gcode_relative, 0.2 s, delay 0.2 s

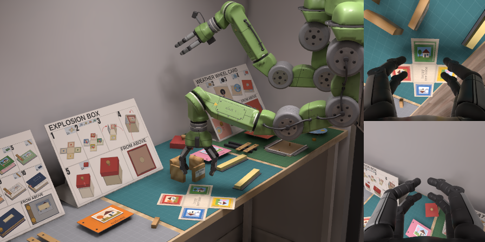R 582 -339 441, 80 -20 -57, -24 -97 0, 12, tips 18 -14 147, 18 14 147, -18 14 147, -18 -14 147. L 525 74 87, 0 0 -100, -99 15 1, 76, tips 18 46 147, 18 -46 147, -18 -46 147, -18 46 147. Base. Camera 568 1766 833, 1 -95 -32, -100 0 -1

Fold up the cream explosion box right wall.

T1 G91 G1 X0.0 Y0.0 Z0.0 A0.0 B0.0 C0.0 S12.7
T2 G91 G1 X0.0 Y-0.2 Z-10.0 A0.0 B0.0 C0.0 S76.4
